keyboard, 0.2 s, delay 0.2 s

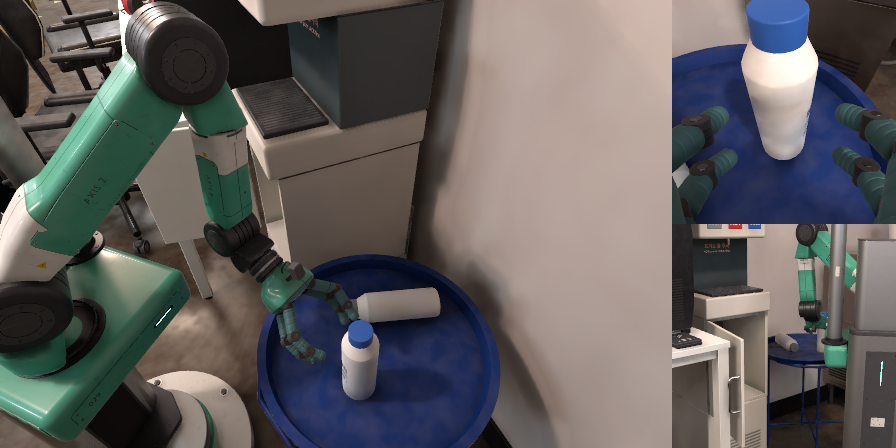R -23 607 365, 68 53 -51, -60 0 -80, 77, tips 19 -48 147, 18 46 147, -18 46 147, -18 -46 147. Camera 850, -2 68 73, 100 2 0

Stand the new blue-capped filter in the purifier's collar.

> d12 f3 s10 x2 thumb 0 3 0 index 0 1 0 middle 0 1 0
